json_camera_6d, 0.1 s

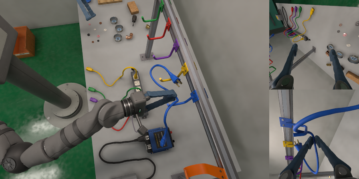R 141 23 558, 94 -22 26, -5 66 75, 6. L -259 -435 869, 45 74 50, -6 -53 84, 124. Camera 910, 3 -34 -94
{"right": {"position": [0.141, 0.023, 0.558], "rotation": [0.342, 0.718, -0.606, -0.053, 0.658, 0.751], "gripper": 0.006}, "left": {"position": [-0.259, -0.435, 0.869], "rotation": [-0.892, 0.407, 0.196, -0.058, -0.533, 0.844], "gripper": 0.124}}

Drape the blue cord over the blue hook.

{"right": {"position": [0.144, 0.050, 0.602], "rotation": [0.342, 0.719, -0.605, -0.056, 0.658, 0.751], "gripper": 0.000}, "left": {"position": [-0.259, -0.434, 0.868], "rotation": [-0.893, 0.406, 0.196, -0.058, -0.533, 0.844], "gripper": 0.124}}
